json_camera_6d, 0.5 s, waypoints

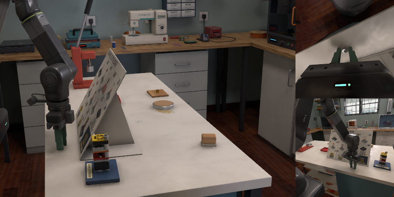R -278 148 1261, 2 96 29, 9 -29 95, 25. Base. Camera 519, -2 -96 -29
{"arm": {"position": [-0.278, 0.148, 1.261], "rotation": [-0.995, -0.012, 0.095, 0.094, -0.293, 0.951], "gripper": 0.025}, "base": [0.000, 0.000, 0.000]}

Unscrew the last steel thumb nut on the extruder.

{"arm": {"position": [-0.278, 0.052, 1.229], "rotation": [-0.993, -0.018, 0.120, 0.120, -0.293, 0.949], "gripper": 0.025}, "base": [0.000, 0.000, 0.000]}
